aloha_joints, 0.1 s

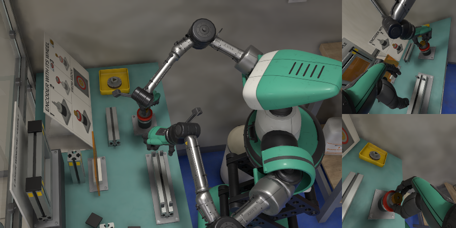R joints 121 24 -120 89 98 -106 156, 507 -180 109, 0 0 -100, -18 -98 0, 25, tips 14 26 124, 25 69 126, 5 64 126, -10 43 56, -22 42 51. L joints 101 51 -74 125 76 -77 46, 440 64 203, 0 0 -100, -87 50 0, 68, tips 15 -5 125, 24 -88 126, 6 -88 126, -10 -40 66, -21 -39 60. Torso joints 238. Base. Camera 437 942 1502, -2 -62 -78, -100 -2 4
[1.760, 0.891, -1.299, 2.186, 1.330, -1.352, 0.805, 0.71, 0.015, -0.005, 0.125, 0.024, -0.088, 0.126, 0.006, -0.088, 0.126, -0.010, -0.040, 0.066, -0.021, -0.039, 0.060, 2.116, 0.428, -2.092, 1.553, 1.707, -1.848, 2.715, 0.26, 0.014, 0.026, 0.124, 0.025, 0.069, 0.126, 0.005, 0.064, 0.126, -0.010, 0.043, 0.056, -0.022, 0.042, 0.051, 0.238, 0.000, 0.000, 0.000]

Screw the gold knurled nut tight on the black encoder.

[1.759, 0.891, -1.299, 2.185, 1.329, -1.351, 0.804, 0.71, 0.015, -0.005, 0.125, 0.024, -0.088, 0.126, 0.006, -0.088, 0.126, -0.010, -0.040, 0.066, -0.021, -0.039, 0.060, 2.142, 0.463, -2.097, 1.646, 1.608, -1.798, 2.584, 0.28, 0.014, 0.025, 0.124, 0.024, 0.070, 0.126, 0.005, 0.066, 0.125, -0.011, 0.043, 0.056, -0.021, 0.041, 0.051, 0.238, 0.000, 0.000, 0.000]
